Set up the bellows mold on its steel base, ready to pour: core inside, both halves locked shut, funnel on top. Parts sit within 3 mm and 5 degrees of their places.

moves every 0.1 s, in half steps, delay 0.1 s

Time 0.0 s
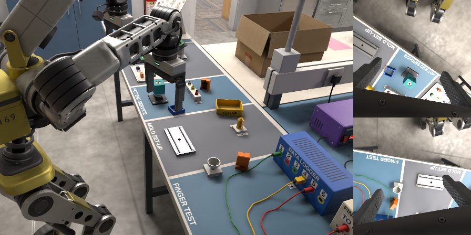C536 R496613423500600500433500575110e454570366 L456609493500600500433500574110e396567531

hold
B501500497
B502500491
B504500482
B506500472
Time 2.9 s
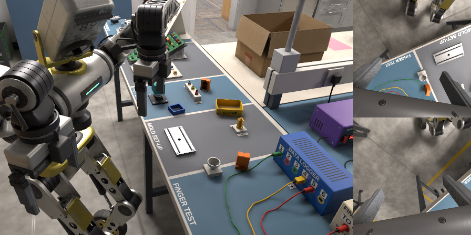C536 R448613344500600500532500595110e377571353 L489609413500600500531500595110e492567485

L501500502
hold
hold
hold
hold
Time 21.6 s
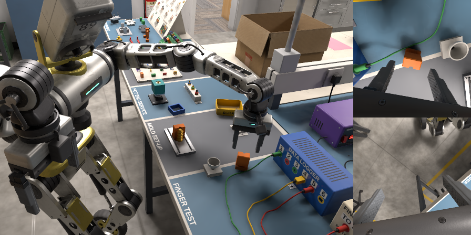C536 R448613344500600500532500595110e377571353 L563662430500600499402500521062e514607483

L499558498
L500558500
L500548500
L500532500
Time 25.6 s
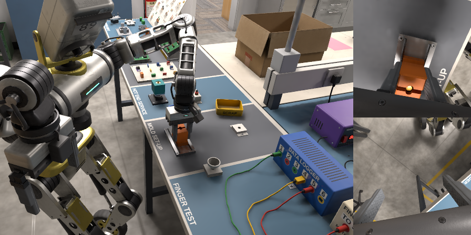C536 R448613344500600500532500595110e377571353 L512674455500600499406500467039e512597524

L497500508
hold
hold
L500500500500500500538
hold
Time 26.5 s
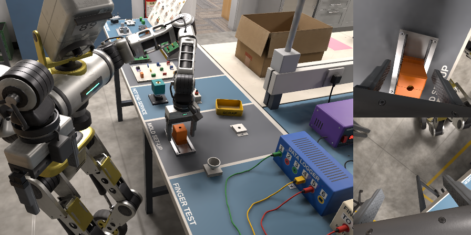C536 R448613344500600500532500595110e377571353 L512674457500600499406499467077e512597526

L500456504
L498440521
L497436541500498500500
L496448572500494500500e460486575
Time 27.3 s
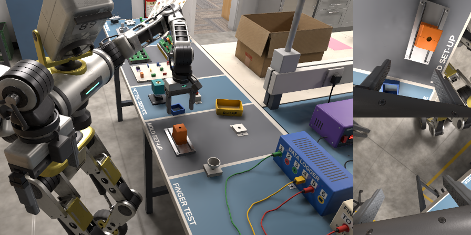C536 R448613344500600500532500595110e377570353 L510657478501600499408500462077e498596549

L492516613503490501500
L492532603503492501500
L494546588502492499500
L497552556
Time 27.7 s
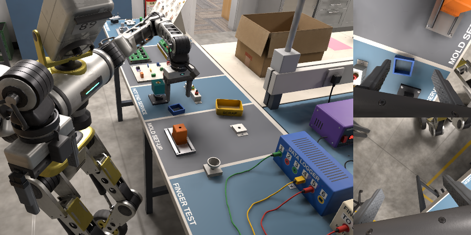C536 R448613344500600500532500595110e377570353 L508660502500600499411499455077e481611569

L498546525
L501528506503500501500
L501510502
hold
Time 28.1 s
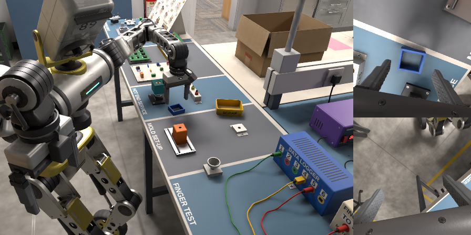C536 R448613344500600500532500595110e377570353 L508669509500600500412500453077e473618573

hold
L500516500
L500532500500498500500
L500540500
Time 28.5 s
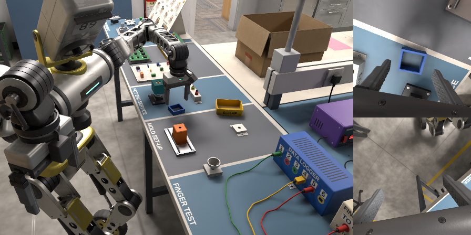C536 R448613344500600500532500595110e377570353 L508671509500600500412500453077e473618573

L500542500
L500534500
L500522500
L500512500
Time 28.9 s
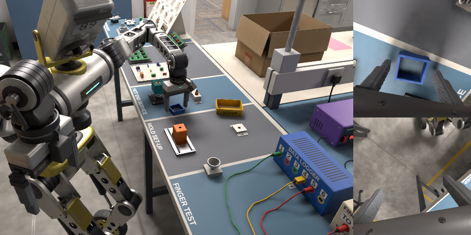C536 R448613344500600500532500595110e377570353 L508679510500600500412500452077e474619573

hold
hold
hold
L500500500500500500469
hold
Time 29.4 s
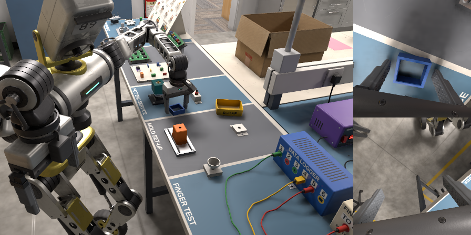C536 R448613344500600500532500595110e377570353 L508681510500600500412500452077e474619573

hold
hold
L500488500
L502466499500498500492
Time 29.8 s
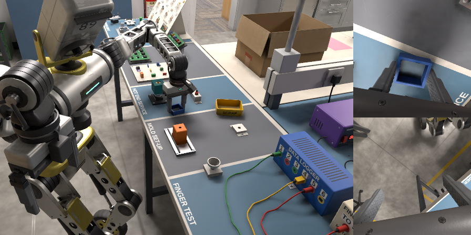C536 R448613344500600500532500595110e377570353 L508681510500600500412500452053e474619573

L501442493500484500500
L501424482500464500500
L500420467500448500500
L502430451500438500500
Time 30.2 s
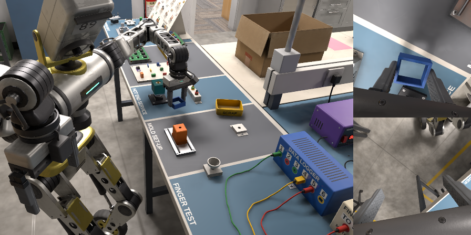C536 R448613344500600500532500595110e377570353 L508669508500600500419500441053e475617572

L504446437500436500500e558442458
L505462425500436500500e561432446
L505476419500434500500
L503488415498434501500
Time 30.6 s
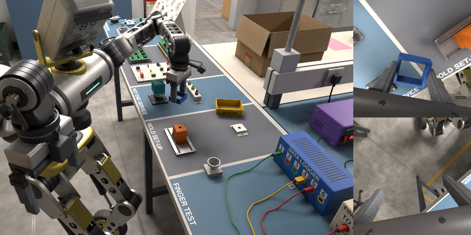C536 R448613344500600500532500595110e377570353 L509657495501600500454501411053e487605563

L504496412498434501500
L504502412500434500500
L504506412499438498500
L505508414499446498500
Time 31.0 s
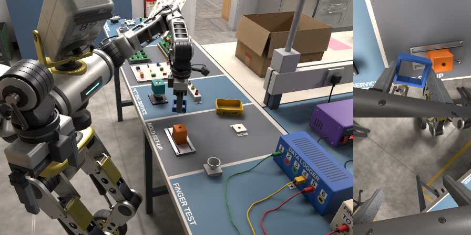C536 R448613344500600500532500595110e377570353 L510655476500600501502501400053e500594546

L503516430498460501500e529478428
L502524455498478501500
L502522479
hold
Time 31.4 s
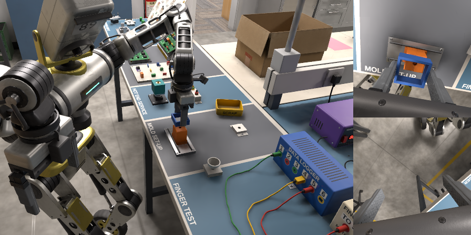C536 R448613344500600500532500595110e377570353 L510659460500600500532500405053e507590531

hold
hold
L500510500500498500500
L500522500500496500500
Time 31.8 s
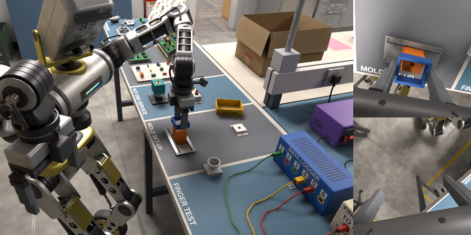C536 R448613344500600500532500595110e377570353 L511660460500600500532500405053e507590530

L500524500
L500520500
L500522500
L500526500
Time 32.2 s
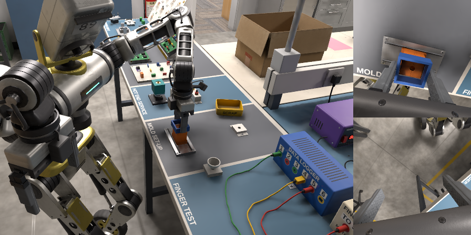C536 R448613344500600500532500595110e377570353 L511665460500600500534500406053e508592530

L500532500
L500532500
L500530500
L500524500
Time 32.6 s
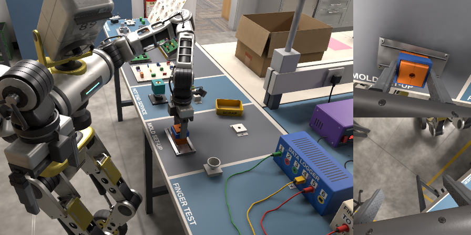C536 R448613344500600500532500595110e377570353 L511671460500600500534500406053e510595529

hold
L500504500
hold
hold
L500500500
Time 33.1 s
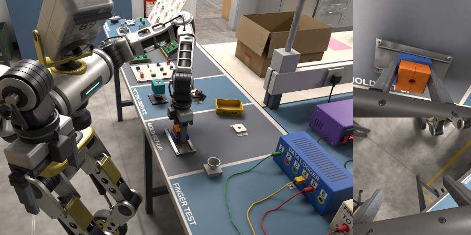C536 R448613344500600500532500595110e377570353 L511674460500600500534500406053e511596528

hold
hold
hold
L500500500500500500518
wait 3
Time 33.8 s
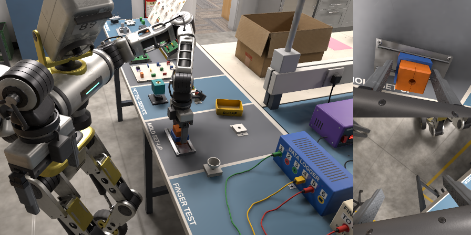C536 R448613344500600500532500595110e377570353 L511674460500600500534500406071e511596528

L500492500
L500474500
L503450497
L510428489
L521418473
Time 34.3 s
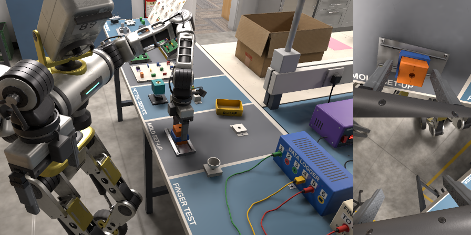C536 R448613344500600500532500595110e377570353 L511669459500600500534500406071e509594529

L537428450500502500500
L552450430500504500500
L561474417500506500500
L566492413
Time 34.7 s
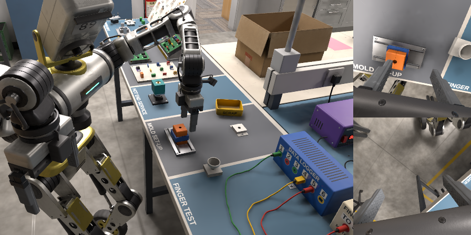C536 R448613344500600500532500595110e377570353 L518654449500600500532500405071e510589521

L566506413499504498500e512512405
L562522419499506498500e510522405
L554544429e508534417
L540556449499502498500
